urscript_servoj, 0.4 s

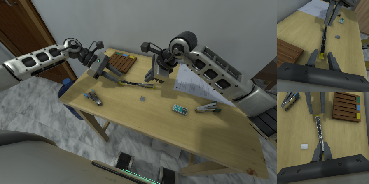R joints 60 10 -63 89 -117 80 -36, 459 90 65, 12 46 -88, 96 18 22, 9. L joints 36 63 -44 94 -63 65 -74, 442 228 43, 11 -78 -62, -99 -12 -2, 33. Torso joints 305. Base. Head 18 52. Camera 111 23 420, 58 18 -79, 30 -95 0
servoj([1.0484, 0.1711, -1.1000, 1.5591, -2.0484, 1.3937, -0.6254]) # right
rq_move(235) # right
servoj([0.6266, 1.1013, -0.7733, 1.6443, -1.1049, 1.1278, -1.2997]) # left
rq_move(177) # left
set_torso([0.305])
set_base([0.000, 0.000, 0.0000])
set_head([0.3062, 0.9135])

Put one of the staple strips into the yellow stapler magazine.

servoj([1.0159, 0.2022, -1.1496, 1.6055, -2.1247, 1.3176, -0.6901]) # right
servoj([0.6247, 1.1026, -0.7734, 1.6379, -1.0953, 1.1305, -1.2799]) # left
set_base([0.000, 0.000, -0.0001])
